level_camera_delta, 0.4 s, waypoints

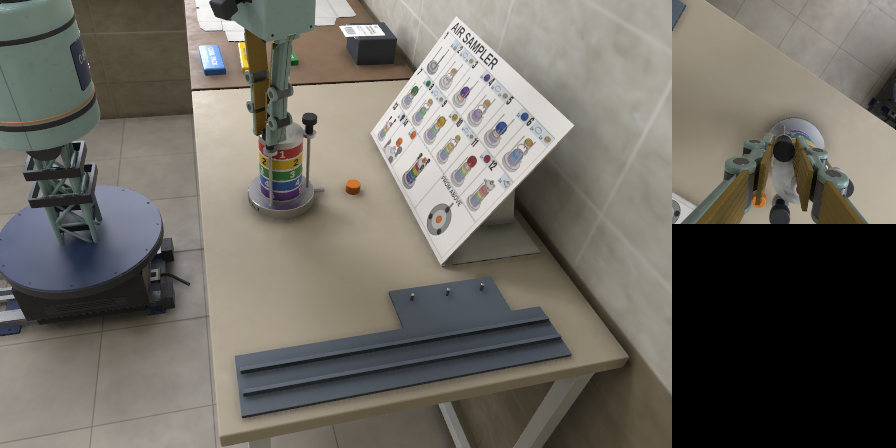R -78 442 730, 0 100 0, -63 0 78, 25. Base. Camera 632, 4 66 75, 100 -7 0

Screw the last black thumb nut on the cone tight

R501500500500576500496 B500500500
